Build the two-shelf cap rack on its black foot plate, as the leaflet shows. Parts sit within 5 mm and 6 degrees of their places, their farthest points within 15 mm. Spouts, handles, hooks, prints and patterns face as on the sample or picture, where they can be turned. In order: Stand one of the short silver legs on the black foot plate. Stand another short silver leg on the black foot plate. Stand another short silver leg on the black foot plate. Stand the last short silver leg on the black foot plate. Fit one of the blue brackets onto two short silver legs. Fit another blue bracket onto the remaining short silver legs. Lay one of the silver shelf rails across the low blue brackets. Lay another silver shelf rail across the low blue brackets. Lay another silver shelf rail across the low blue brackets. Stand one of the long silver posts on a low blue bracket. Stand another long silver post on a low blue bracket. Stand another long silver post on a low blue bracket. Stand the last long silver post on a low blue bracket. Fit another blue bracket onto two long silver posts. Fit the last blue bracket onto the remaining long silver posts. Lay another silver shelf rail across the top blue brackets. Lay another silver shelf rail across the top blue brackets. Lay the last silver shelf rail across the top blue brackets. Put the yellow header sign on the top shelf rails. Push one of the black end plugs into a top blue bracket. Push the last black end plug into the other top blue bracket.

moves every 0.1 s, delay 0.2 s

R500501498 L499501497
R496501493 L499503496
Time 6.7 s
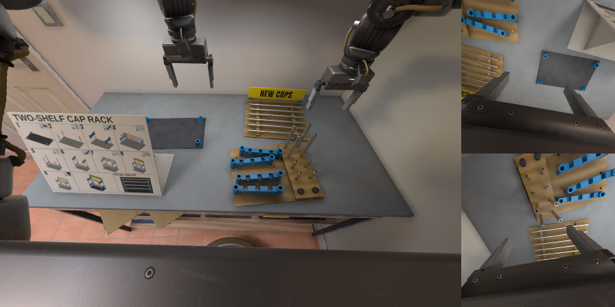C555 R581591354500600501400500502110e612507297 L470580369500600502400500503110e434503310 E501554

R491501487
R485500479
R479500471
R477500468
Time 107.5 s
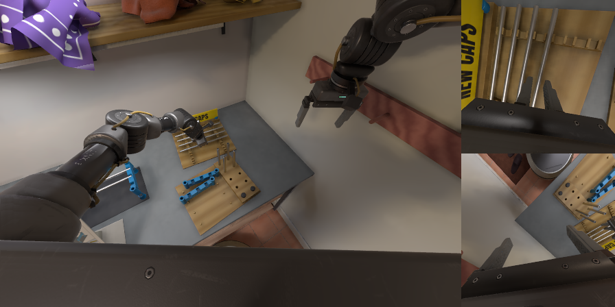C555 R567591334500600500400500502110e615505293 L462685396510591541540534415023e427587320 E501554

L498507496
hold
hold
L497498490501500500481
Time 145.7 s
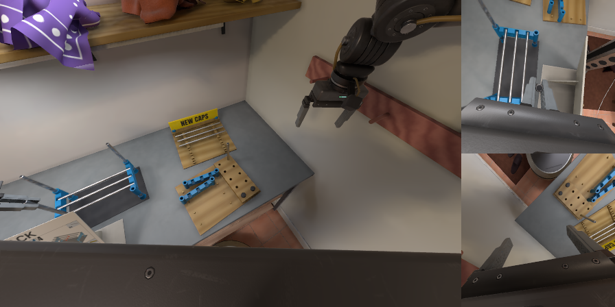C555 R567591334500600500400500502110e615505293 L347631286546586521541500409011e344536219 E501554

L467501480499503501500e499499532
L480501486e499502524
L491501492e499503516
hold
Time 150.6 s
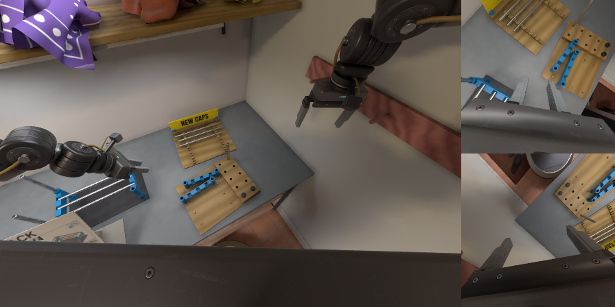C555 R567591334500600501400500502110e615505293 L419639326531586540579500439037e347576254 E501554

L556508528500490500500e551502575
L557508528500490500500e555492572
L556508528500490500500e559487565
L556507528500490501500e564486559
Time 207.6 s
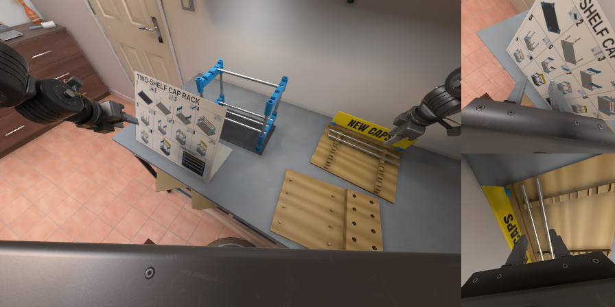C555 R662628352513598517445521419044e646542278 L415600344508582557597481515044e355533275 E501554

hold
R494511500502499504491
R487523504505498508500
R482536506508498512500
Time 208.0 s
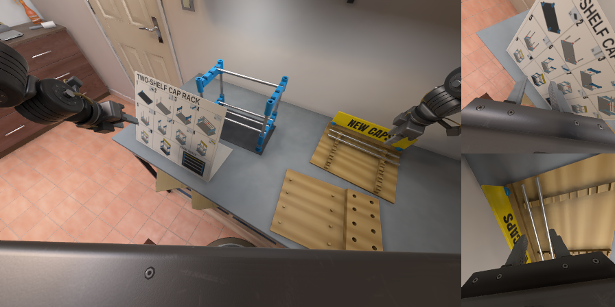C555 R661628352512598517445521419044e646542278 L415600344508582557597481515044e355533275 E501554

R479541508509497514500
R484539507507497511500
R491532506505498507500
R496525503
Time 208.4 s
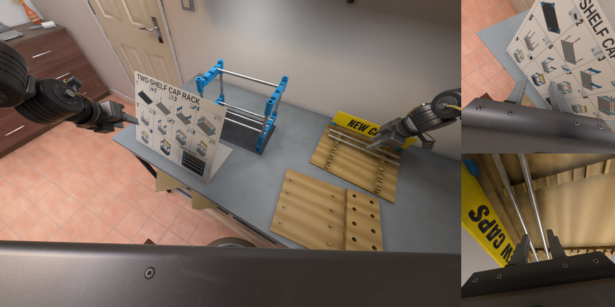C555 R654641355497596526444520419035e649551276 L415600345508582557597481515044e355533275 E501554

R499520501
R500511500
hold
R500500498
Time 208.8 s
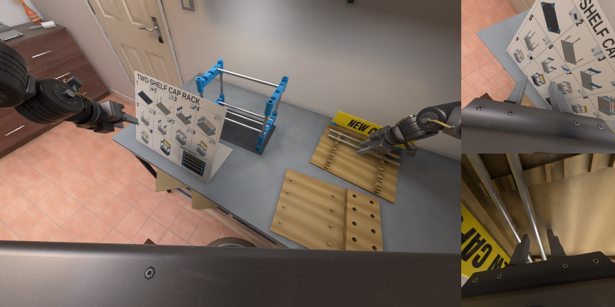C555 R652653358490595530445520419035e647558278 L415600344508582557597481515044e355533275 E501554

R500500498501500500465
hold
hold
hold
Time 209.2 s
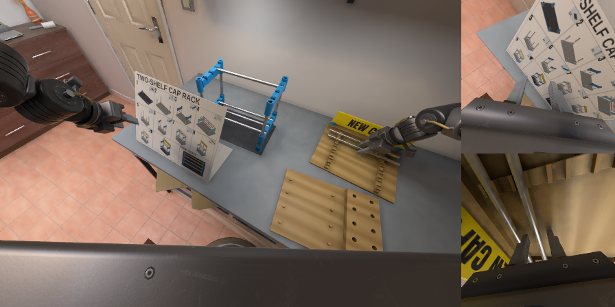C555 R653654358490595531445521419033e647559278 L415600345508582557597481515044e355533276 E501554

hold
hold
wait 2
R499488498
R497476498
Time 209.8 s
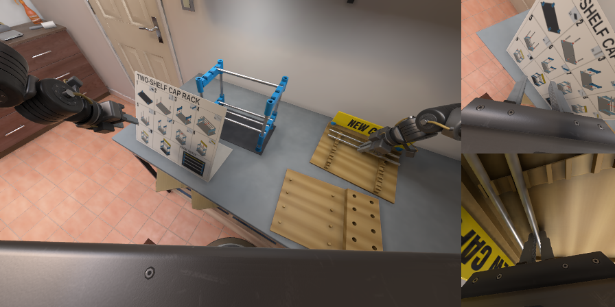C555 R653654358490595531445521419010e647559278 L415600344508582557597481515044e355533275 E501554

R486466496e498482505
R472462494e497479503
R459459493
R452459492500499500500
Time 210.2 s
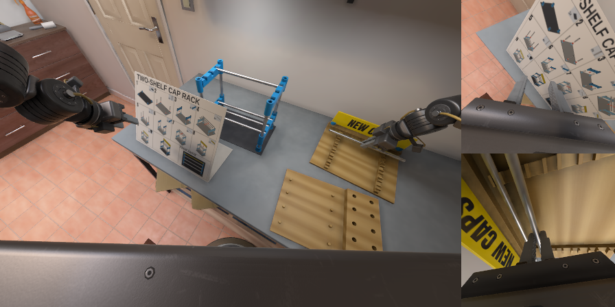C555 R648643357490594531444521420010e649554275 L415600344508582557597481515044e355533275 E501554

R448457493
R448458494500499500500
R448457496e486479521
R449457498500499500500e482475525
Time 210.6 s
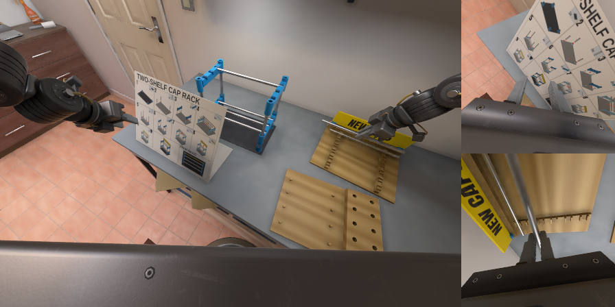C555 R628624355491594532445522419010e651546271 L415599345508582557597481515044e355533276 E501554

R448455500501499499500e478472528
R449454502501499499500
R450454503e470468531
R451454504501498500500e466463529
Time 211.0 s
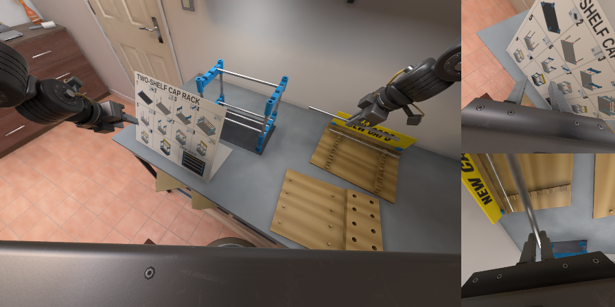C555 R607605355492594533446524419010e646536276 L415600344508582557597481515044e355533275 E501554

R450456505e461459527
R447460507501498499500e456460527
R443470511502498499500e451469531
R440479515502498499500e448479535
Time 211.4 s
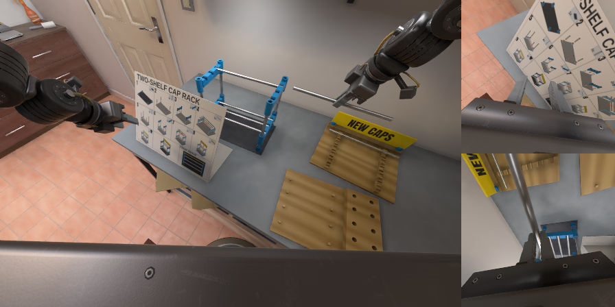C555 R586586357492594534448525418010e635520284 L415600345508582557597481515044e355533276 E501554

R439483518502498499500e444485536
R439482520502498499500e441487533
R441479521503498499500e439489528
R443476522503498499500e437491524
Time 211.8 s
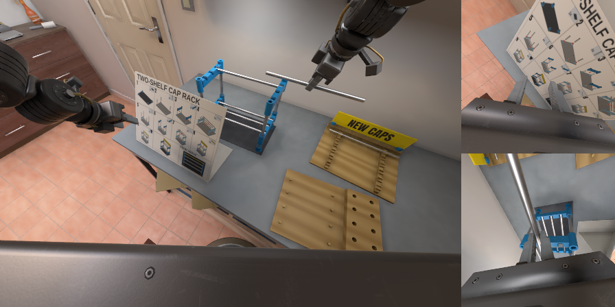C555 R560576365493593536451528418010e615507295 L415600344508582557597481515044e355533275 E501554

R447480522503498499500e438496521
R453487522503498499500e441501519
R465494518e452505515
R478498511502499500500
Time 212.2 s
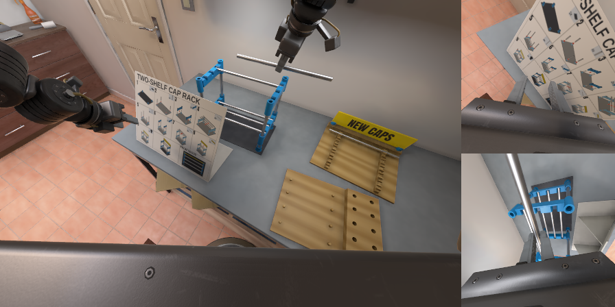C555 R536567375493592539454532417010e591501303 L415600345508582557597481515044e355533276 E501554

R490500504
R498500499
hold
hold
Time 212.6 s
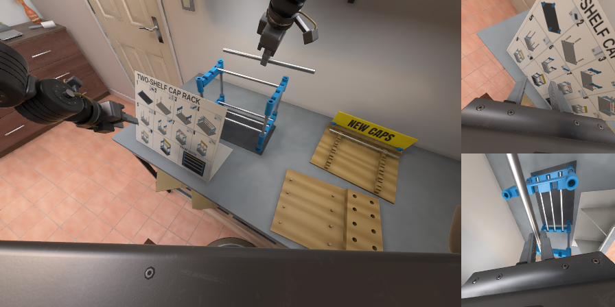C555 R528566380493591541455534417010e578501306 L415600344508582557597481515044e356533275 E501554

hold
hold
hold
R501501496
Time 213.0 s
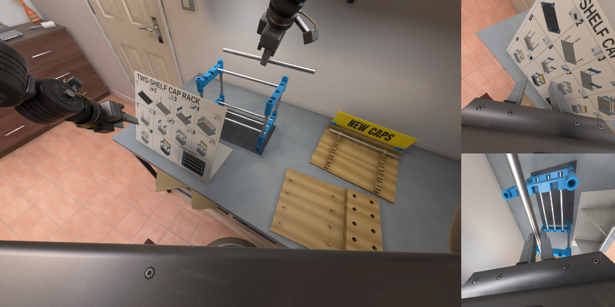C555 R528566380493591541455534417010e578501306 L415600344508582557597481515044e355533275 E501554

hold
hold
hold
R494509504
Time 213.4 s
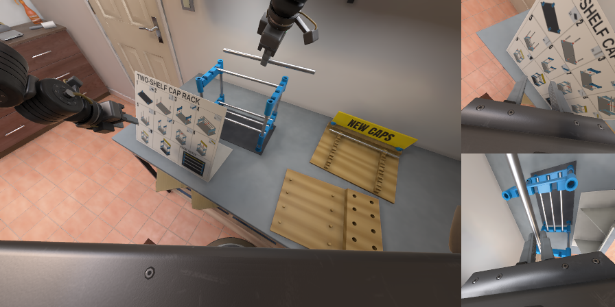C555 R528566380493591541455534417010e578501306 L415600345508582557597481515044e355533275 E501554

R488518510
R483526515
R480528519
R478530520
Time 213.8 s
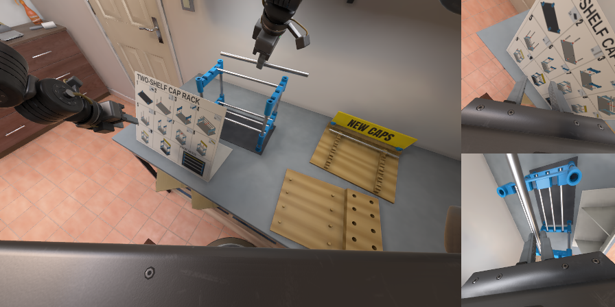C555 R525570382493591541455534417010e575504308 L415599345508582557597481515044e355533276 E501554

R479530518500499500500
R482528515
R486526511501500500500
R493522504
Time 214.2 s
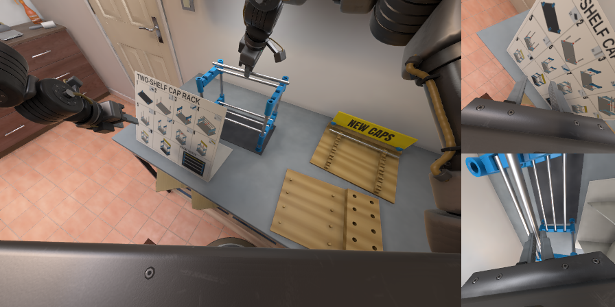C555 R516582391493591540456533417010e563513314 L415600344508582557597481515044e355533275 E501554

R498518499
R501514497
R501513496
R501513497
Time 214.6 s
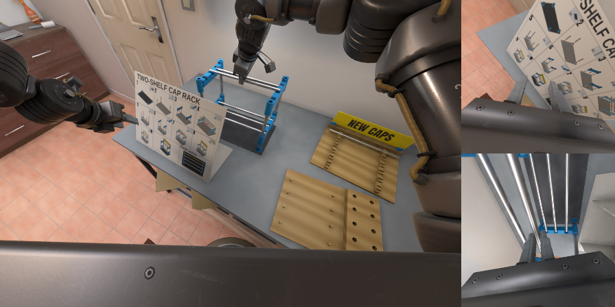C555 R512592395493591541456534417010e557520316 L415600344508582557597481515044e355533275 E501554

R501512498
R501506497
R501504496
hold
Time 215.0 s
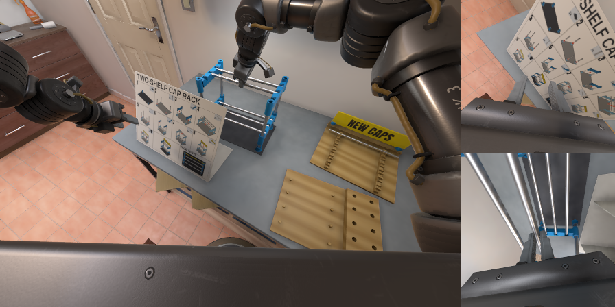C555 R512595396493591542456535417010e558523318 L415600345508582557597481515044e355533276 E501554

hold
R501503496
hold
R501501497500500500500
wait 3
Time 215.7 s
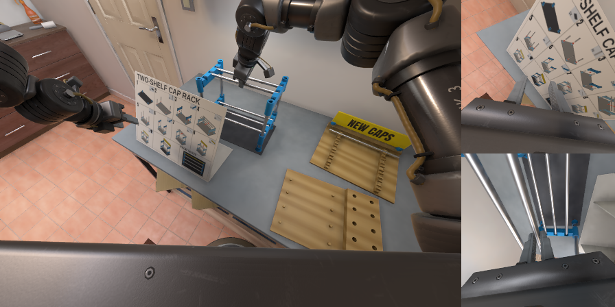C555 R512595396493591542456535417010e558523318 L415600344508582557597481515044e355533275 E501554

R501501497500500500523
hold
hold
hold
hold
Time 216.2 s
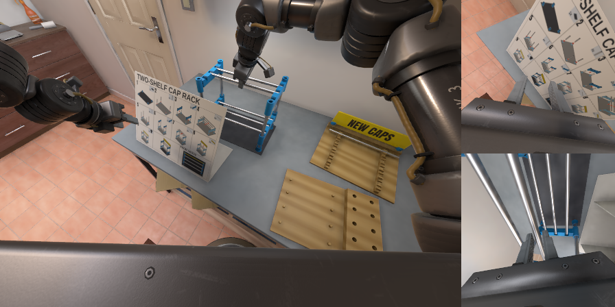C555 R512595396493591542456535417026e558523318 L415600345508582557597481515044e355533275 E501554

R499497494499500500500
R498491491
R498482491
R502476494500500499511
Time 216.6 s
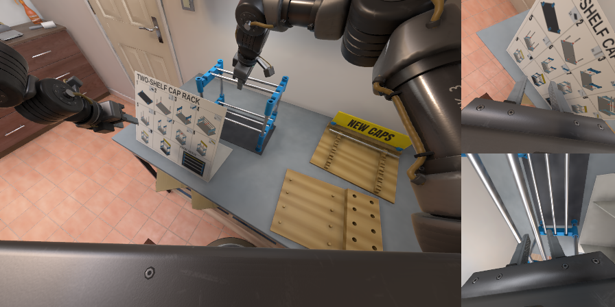C555 R511594395493591541456534417033e558522317 L415600344508582557597481515044e355533275 E501554

R515475493
R531479490500501499500
R548488488500502499500
R559498485500502499500e545497497
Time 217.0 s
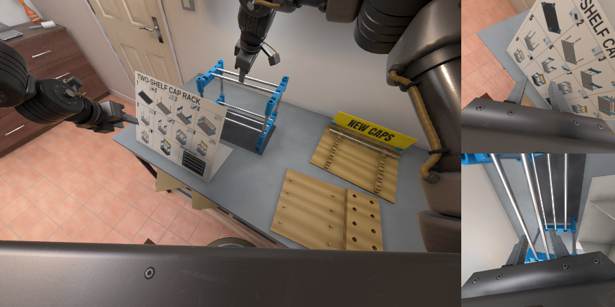C555 R515584393494591541457535417044e560517315 L415600345508582557597480515044e356533276 E501554

R563504483500502499500e549500495
R562503483500502498500e546502493
R560507484500502498500e543507493
R559512484499502498500e541511492
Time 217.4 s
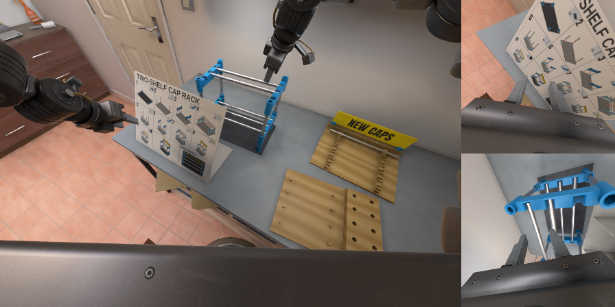C555 R539582388496591542455536418044e581512312 L415599344508582557597481515044e355533275 E501554

R559518484499502498500e539515492
R558522485500502499500e537517491
R557524485500502499500e535518490
R557522485500502498500
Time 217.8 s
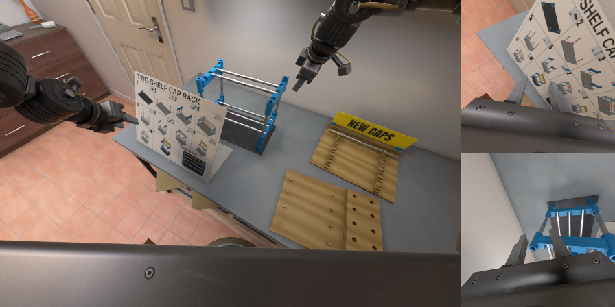C555 R565588382500591542454537420044e604514305 L415600345508582557597481515044e355533275 E501554

R557521484500502498500
R557522484500502498500
R558522485
R558522485500501498500e523517485
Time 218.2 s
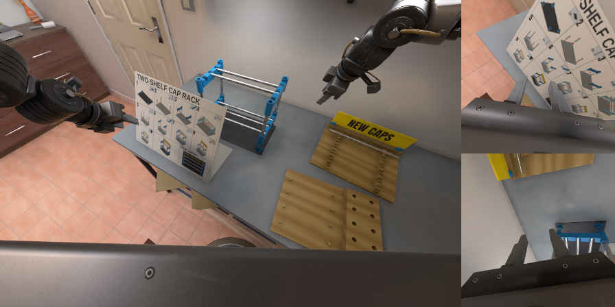C555 R590597376503591542452538421044e622520297 L415600344508582557597481515044e355533275 E501554

R557521485500502498500e521518485
R556520485500502498500e521526486
R557522484500502498500e519526486
R558522485500502498500
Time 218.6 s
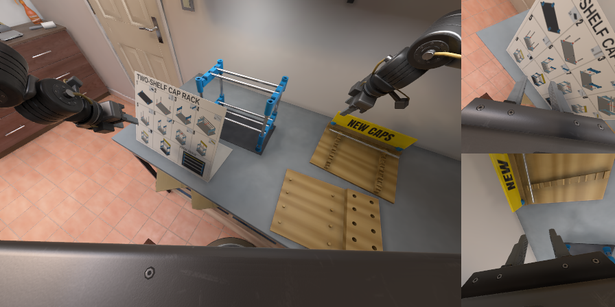C555 R612605371506591542452539422044e636528286 L415600344508582557597481515044e355533275 E501554

R557521485500502498500
R557521485
R557521485501502499500
R557520484501502498500
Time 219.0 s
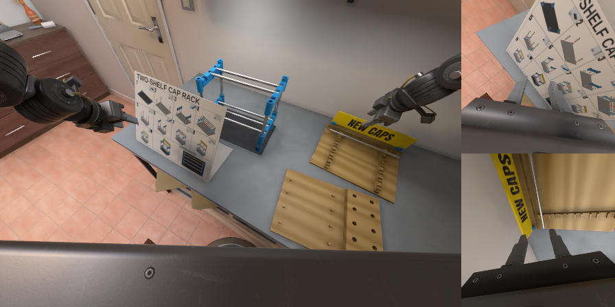C555 R640616365509591541450540423044e647537276 L415599345508582557597481515044e355533275 E501554

R553519485500502498500
R547517487500502498500
R535513490
R523509493500501499500
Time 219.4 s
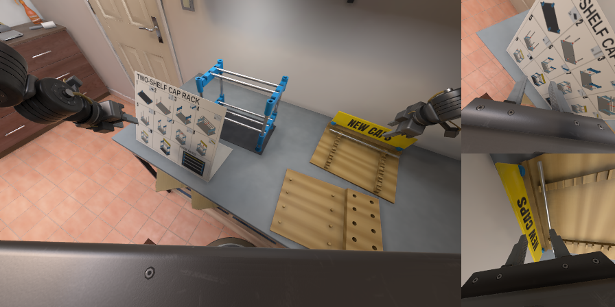C555 R664624359512590541449541424044e652544268 L415599345508582557597481515044e355533276 E501554

R512504496
R504501497
hold
hold
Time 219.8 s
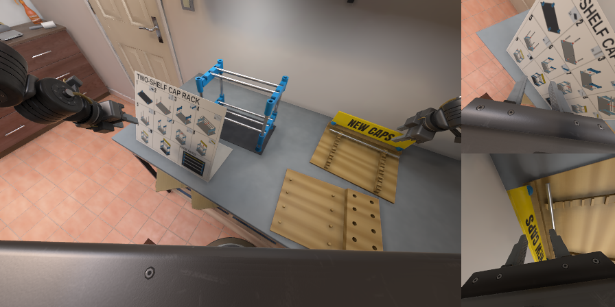C555 R673627357513590541449542425044e653547266 L415599345508582557597481515044e355533275 E501554

R499500498
hold
R499500498
R499499498
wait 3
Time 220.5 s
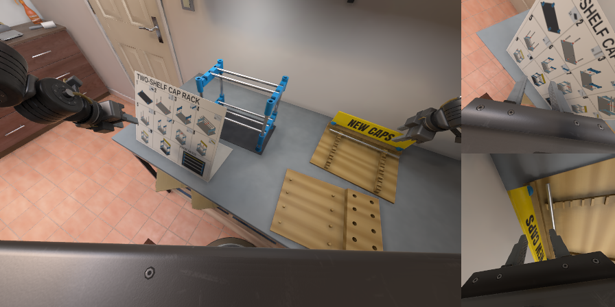C555 R673627357514590541449542425044e653547266 L415599345508582557597481515044e355533275 E501554

R492508501501499501470
R484517505502499503500
R476527509503498504500
R472533511504497505500
R472532511504497505500
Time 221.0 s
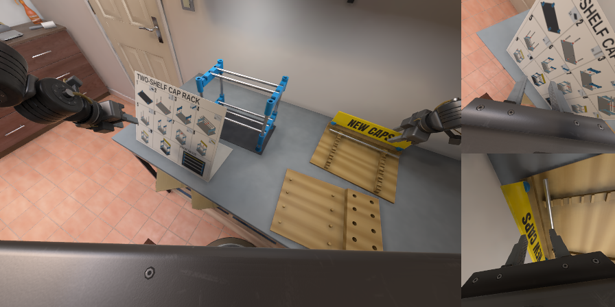C555 R670630359512590543449542425039e653548267 L415599345508582557597481515044e355533276 E501554

R475528509504497505500
R484521506
R493516505
R499513504501500501500
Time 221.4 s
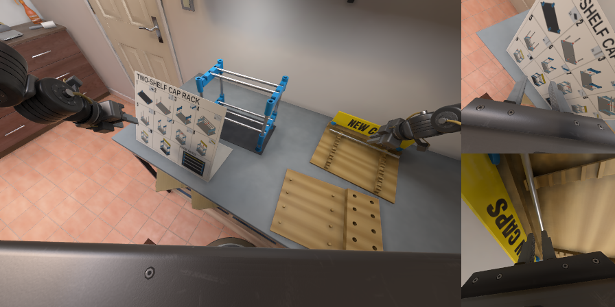C555 R658644364503588547449542425014e651555271 L415599344508582557597481515044e355533275 E501554

R502513503
R503512503
R503511502
R502506500
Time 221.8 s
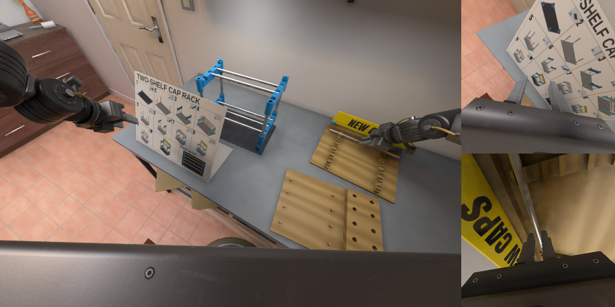C555 R657650366502587548448542426014e650559274 L415599344508582557597481515044e355533275 E501554

R500502499
hold
R500500498500500500486
hold
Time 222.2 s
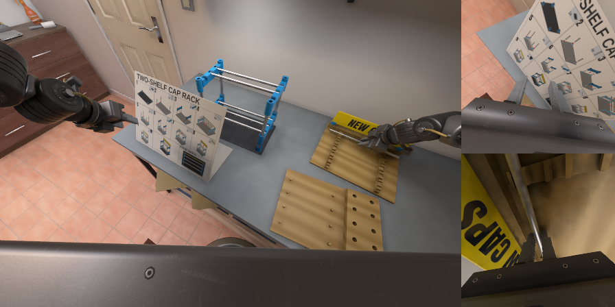C555 R658653368502587549448542426014e648561276 L415599345508582557597481515044e355533275 E501554

hold
hold
hold
hold
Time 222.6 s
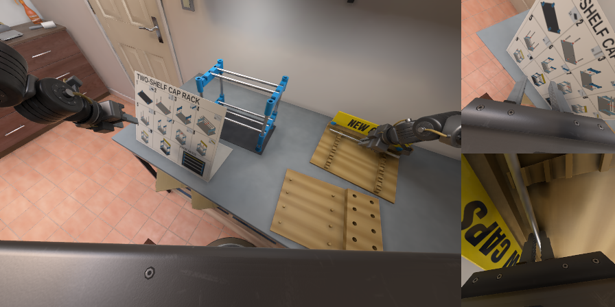C555 R658653368502587548448542425010e648561276 L415599345508582557597481515044e355533275 E501554

R499489498
R499477498e495487509
R499464498e496481506
R496454499
R485450500499499500500
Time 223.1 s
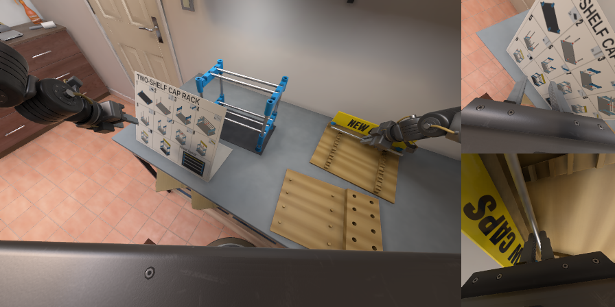C555 R658647367502587549449542425010e649558275 L415600344508582557597481515044e355533275 E501554

R471449502
R459455503499499500500
R451461505
R447465506499499501500e483480525
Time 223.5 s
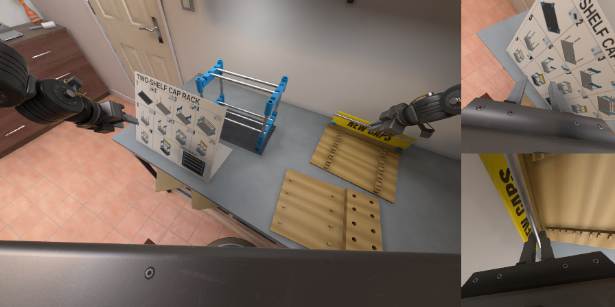C555 R650626369501588548449542425010e650548272 L415600345508582557597481515044e355533276 E501554

R446466505499498501500e480478528
R446465505499498501500e477478530
R447465504499498501500e475479531
R447464505e471477533
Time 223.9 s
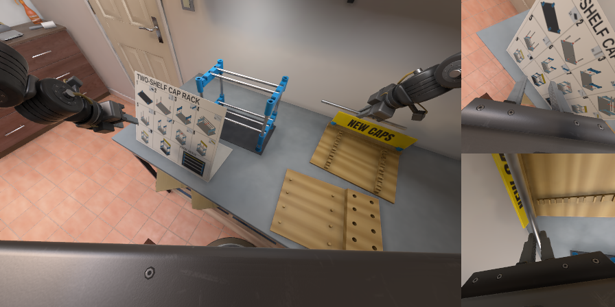C555 R627610371500588547450541424010e647539276 L415600344508582557597481515044e355533275 E501554

R447464505499499501500
R448465504498499501500
R448466504498498501500
R446468505
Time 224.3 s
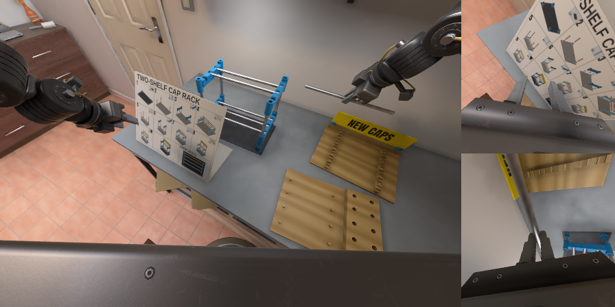C555 R605595374498589546451540422010e639529284 L415600345508582557597481515044e355533275 E501554

R444471505e456478531
R441477505499498501500e453481530
R440482505e449481528
R440484505499498501500e445480525
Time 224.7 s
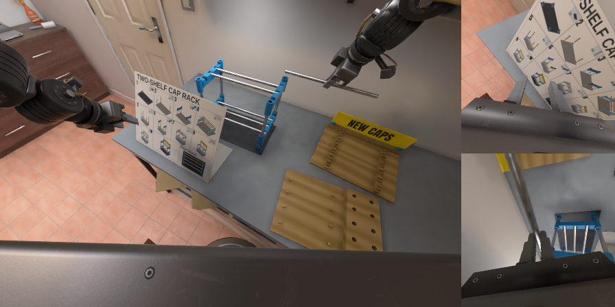C555 R581581377497589545453538421010e625519294 L415600344508582557597481515044e355533275 E501554

R439482506e442483524
R439482505499498501500e441490524
R440483505e441494521
R445485504499498501500e442496518
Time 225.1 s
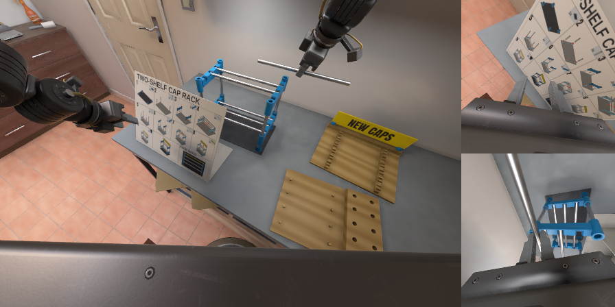C555 R558575379495590543454536419010e605509302 L415599344508582557597481515044e355533275 E501554

R451486503
R465490501
R478494500e467500506
R490497499500499500500
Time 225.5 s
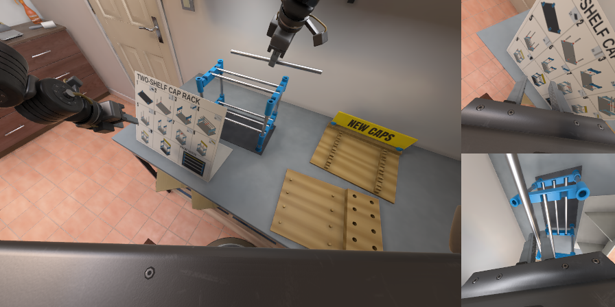C555 R533567382493591541456534417010e584504307 L415600344508582557597481515044e355533275 E501554

R498499498
R501501497
hold
hold
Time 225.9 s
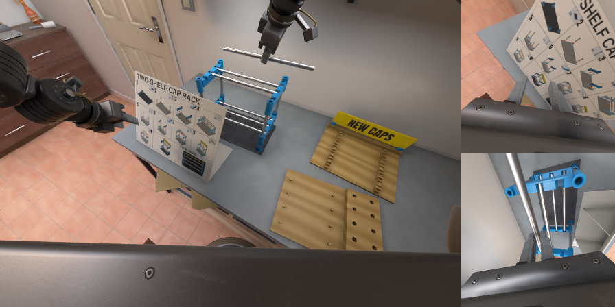C555 R528566383493591541457535417010e577502307 L415600345508582557597481515044e355533276 E501554

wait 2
R501501497
hold
R501501497
hold
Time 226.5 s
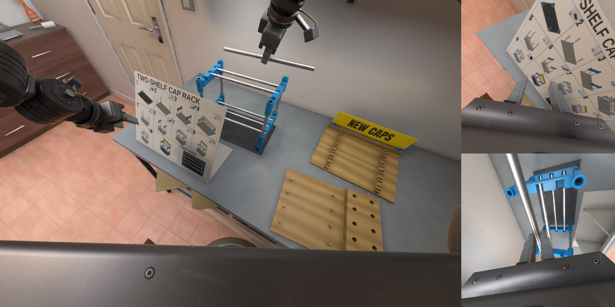C555 R529566383493591541457535417010e578503307 L415600344508582557597481515044e355533275 E501554

hold
R492509498
R483518500
R475525501
R470528501500501501500
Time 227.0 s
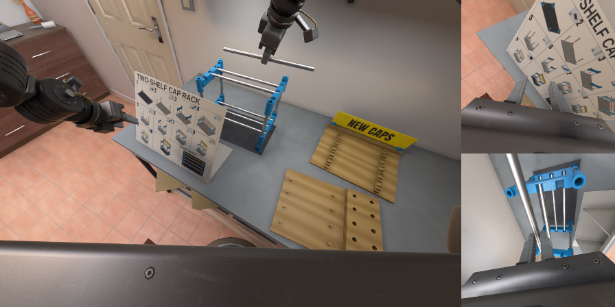C555 R527567383493591541457534417010e577503308 L415599345508582557597481515044e355533276 E501554

R468530502
R470530501
R475528500
R480526499
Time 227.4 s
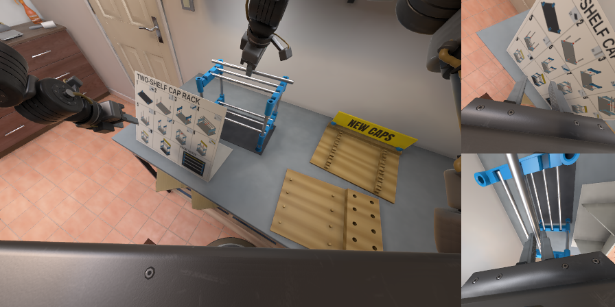C555 R515579384493591541456534417010e567510312 L415600344508582557597481515044e355533275 E501554

R489521499
R497517498
R500514497e493512504
R501513496
